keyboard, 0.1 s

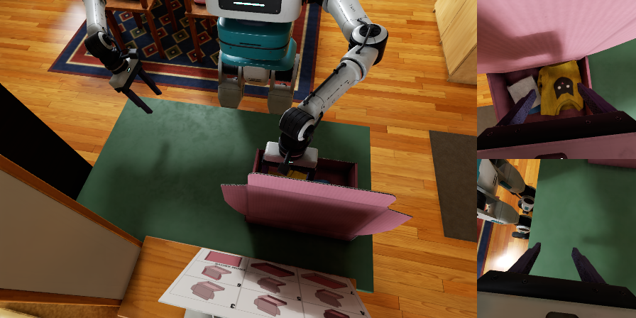R -362 785 696, 37 93 -8, -25 2 -97, 81. L 101 761 325, -2 99 -17, -98 2 22, 108. Base. Camera 903, -4 87 49, 100 5 0

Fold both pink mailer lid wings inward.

L> a1 r1
